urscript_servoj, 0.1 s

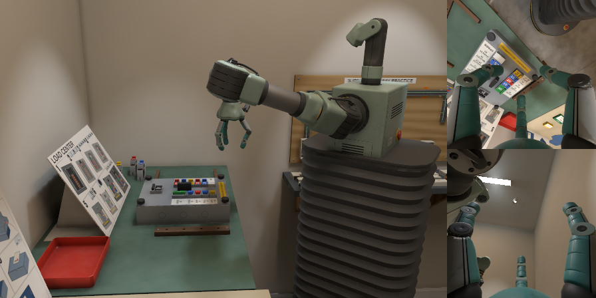R joints -19 20 -11 136 -151 -77 -24, 205 -202 345, -1 15 99, 90 -43 7, 142, tips 0 -82 147, 71 41 147, -71 41 147. L joints 123 54 -111 121 -104 104 -124, 399 263 240, 0 1 -100, -91 -42 0, 70, tips 0 43 146, 37 -21 147, -37 -22 146. Torso joints 387. Base. Camera -333 1317 604, 56 -78 -29, -81 -59 1
servoj([-0.3332, 0.3564, -0.1867, 2.3751, -2.6330, -1.3483, -0.4221]) # right
rq_move(0) # right
set_thumb([0.000, -0.082, 0.147]) # right
set_index([0.071, 0.041, 0.147]) # right
set_middle([-0.071, 0.041, 0.147]) # right
servoj([2.1397, 0.9434, -1.9406, 2.1169, -1.8108, 1.8128, -2.1723]) # left
rq_move(130) # left
set_thumb([0.000, 0.043, 0.146]) # left
set_index([0.037, -0.021, 0.147]) # left
set_middle([-0.037, -0.022, 0.146]) # left
set_torso([0.387])
set_base([0.000, 0.000, 0.0000])

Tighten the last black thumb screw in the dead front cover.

halt
